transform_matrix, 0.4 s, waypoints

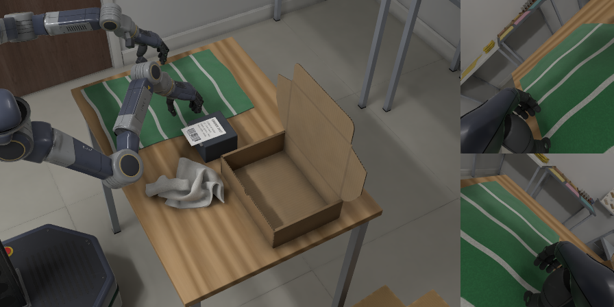R 599 -20 46, 0 0 -100, 100 4 0, 48, tips 15 16 124, 21 78 125, 4 78 125, -12 79 122, -27 81 110. L 606 231 48, 0 0 -100, -100 10 0, 48, tips 15 -16 124, 21 -78 125, 4 -79 126, -12 -80 122, -28 -81 109. Base. Camera 77 -1299 1380, 32 58 -75, 88 -47 0
right matrix: -0.044 0.999 -0.003 0.599 0.999 0.044 0.003 -0.020 0.003 -0.003 -1.000 0.046; gripper: 0.048; thumb: 0.015 0.016 0.124; index: 0.021 0.078 0.125; middle: 0.004 0.078 0.125; ring: -0.012 0.079 0.122; little: -0.027 0.081 0.110
left matrix: -0.097 -0.995 0.002 0.606 -0.995 0.097 0.000 0.231 -0.001 -0.002 -1.000 0.048; gripper: 0.048; thumb: 0.015 -0.016 0.124; index: 0.021 -0.078 0.125; middle: 0.004 -0.079 0.126; ring: -0.012 -0.080 0.122; little: -0.028 -0.081 0.109
base: 0.000 0.000 0.000

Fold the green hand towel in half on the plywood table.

right matrix: -0.044 0.999 -0.004 0.594 0.999 0.044 0.002 -0.027 0.002 -0.004 -1.000 0.013; gripper: 0.047
left matrix: -0.088 -0.996 -0.008 0.599 -0.996 0.088 0.004 0.227 -0.003 0.008 -1.000 0.016; thumb: 0.015 -0.015 0.124; index: 0.021 -0.077 0.125; ring: -0.012 -0.079 0.122
